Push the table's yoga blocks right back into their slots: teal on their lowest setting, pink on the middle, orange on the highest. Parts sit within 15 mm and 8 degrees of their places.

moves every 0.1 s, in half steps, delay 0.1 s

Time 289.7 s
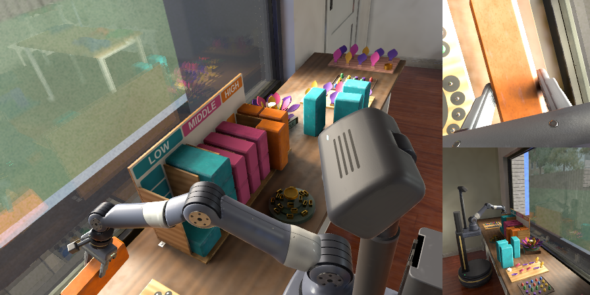C537 R360724406456589488420467551054e467654396

R547402530531496508500
R552402532531498510500
R557406535534498511500
R560410538534496511500
R566416540534496511500
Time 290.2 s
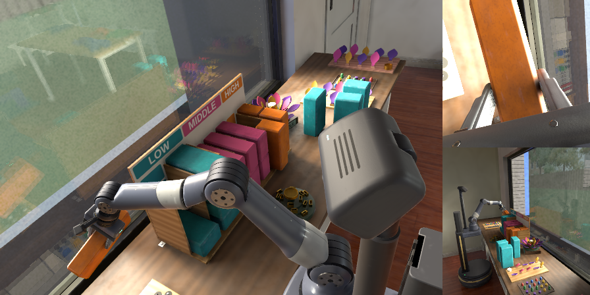C537 R373698414447584513423447536054e485633391

R570420545534498511500
R575426549534498511500
R579436552533498509500
R582442555533498509500
R584448557531500510500
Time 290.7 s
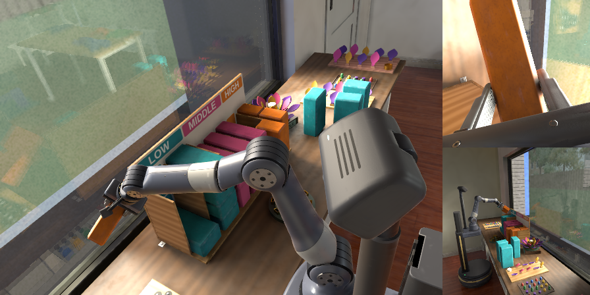C537 R392677427439570536429431514054e509619387

R588456560531500510500
R588460560531500508500
R590464561531500508500
R590470561528500507500
R588474562525500506500
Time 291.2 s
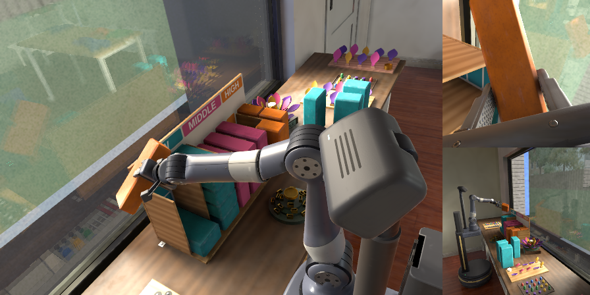C537 R415666443433550554436424491054e531613384

R589478563525500506500
R591480563527500503500
R595482561527500503500
R595484561524500502500
R595486561523500500500
